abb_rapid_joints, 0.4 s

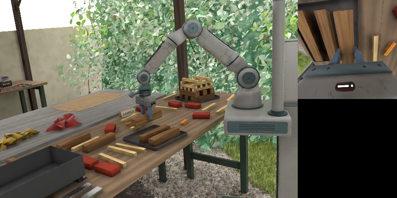R joints -9 40 12 96 -11 46 -36, 580 156 101, 0 -1 -100, 88 -47 0, 40. Torso joints 549. Base. Camera 65 1641 585, 31 -92 -24, -95 -29 -9
MoveAbsJ [-8.5,40.2,11.7,95.8,-11.1,45.5,-36.5], vmax, fine, tool0;
g_MoveTo 39.7;
Set_torso [548.9];
Set_base [0.0,0.0,0.0];

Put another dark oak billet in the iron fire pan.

MoveAbsJ [-11.4,48.0,10.5,92.0,-12.4,41.3,-34.0], vmax, fine, tool0;
g_MoveTo 29.7;
